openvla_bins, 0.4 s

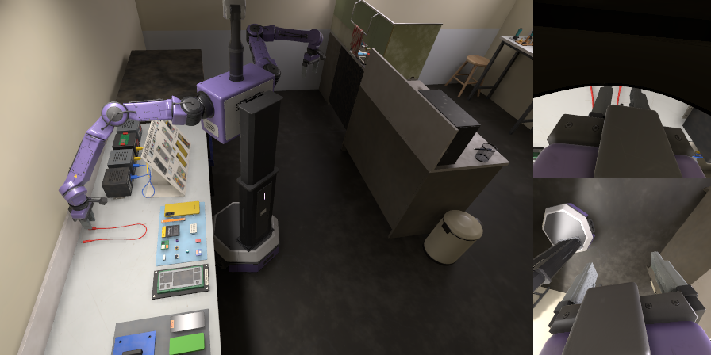R 258 -634 1815, -6 70 71, 69 -49 54, 94. L -769 197 1298, -12 70 71, -7 -72 70, 32. Base. Camera 1154, 6 -70 -71

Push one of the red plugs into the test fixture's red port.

128 128 128 128 128 128 255 128 128 128 128 129 129 86 128 128 128
